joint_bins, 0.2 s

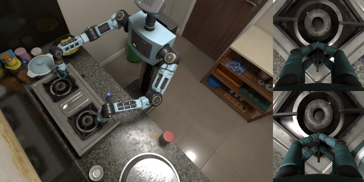R joints 52 33 -32 60 55 -84 56, 633 -313 967, 24 20 -95, 66 -75 1, 0, tips 19 -7 130, 19 8 130, -19 8 128, -19 -7 128. L joints 50 22 -37 71 48 -82 71, 630 155 970, 29 -25 -92, -69 -72 -2, 0, tips 19 6 131, 19 -9 131, -19 -9 130, -19 6 129. Torso joints 788. Base. Camera 699 511 2038, -35 -29 -89, -74 67 7

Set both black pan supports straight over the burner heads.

128 128 128 128 128 128 128 0 128 128 128 128 128 128 128 128 128 128 128 128 127 127 128 126 127 130 127 0 128 128 128 128 128 128 128 128 128 128 128 128 128 128 128 128
